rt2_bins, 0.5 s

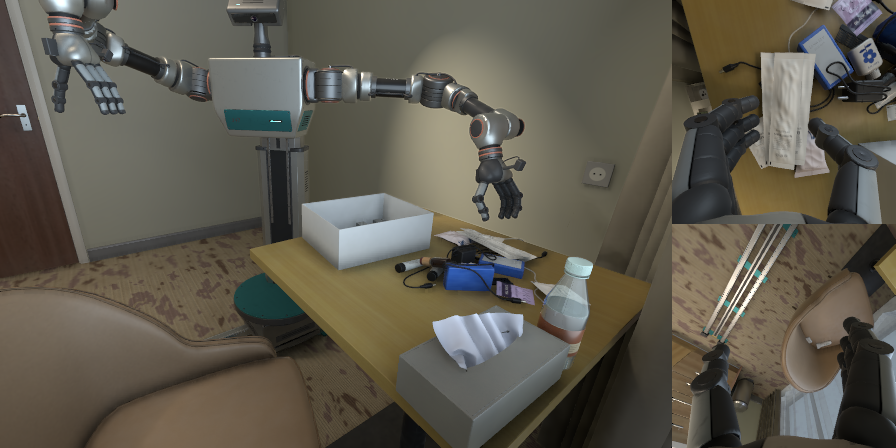R 650 -185 361, 0 0 -100, 0 100 0, 126, tips 0 -75 145, 23 74 147, 0 74 147, -23 74 147. L 401 805 103, 32 19 -93, 52 -86 0, 57, tips 0 38 145, 23 -37 147, 0 -37 147, -23 -37 147. Camera 1322 552 382, -92 -19 -35, -21 98 2

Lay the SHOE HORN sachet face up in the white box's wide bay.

0 128 128 128 128 128 128 0 128 128 128 128 128 128 128 128 128 128 128 128 130 127 96 103 181 126 139 128 128 128 128 128 128 128 128 128 128 128 128
